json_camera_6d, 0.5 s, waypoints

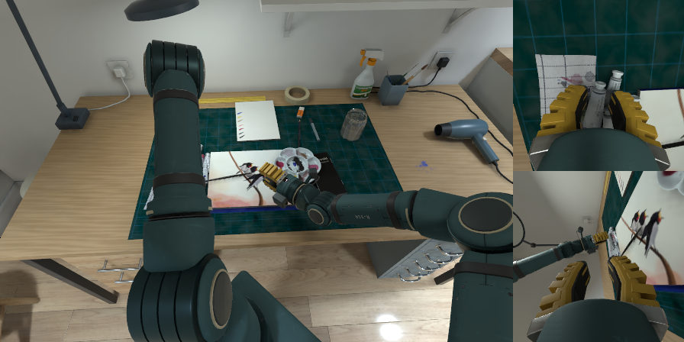R 31 11 778, -72 -43 55, 23 59 77, 29. L -248 -88 968, 4 38 92, 99 11 -8, 32. Camera 762, 0 -61 -79
{"right": {"position": [0.031, 0.011, 0.778], "rotation": [0.656, -0.682, 0.324, 0.233, 0.591, 0.773], "gripper": 0.029}, "left": {"position": [-0.248, -0.088, 0.968], "rotation": [0.133, -0.917, 0.376, 0.990, 0.109, -0.085], "gripper": 0.032}}

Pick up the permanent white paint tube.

{"right": {"position": [0.031, 0.011, 0.778], "rotation": [0.656, -0.682, 0.323, 0.232, 0.590, 0.773], "gripper": 0.027}, "left": {"position": [-0.262, -0.073, 0.985], "rotation": [-0.009, -0.924, 0.383, 1.000, -0.008, 0.004], "gripper": 0.031}}
